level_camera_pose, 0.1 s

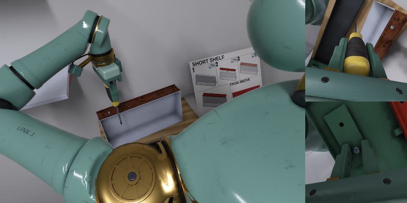R 347 683 538, -37 93 0, -4 -2 100, 19. L -155 356 452, 0 100 0, -55 0 83, 29. Base. Camera 1568, -5 66 75, 100 7 0
R587671384463593500496498600019 L461589363500600500445500583029 B500500500

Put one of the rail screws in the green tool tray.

R586667385464593500497498600019 L461589363500600500445500583000
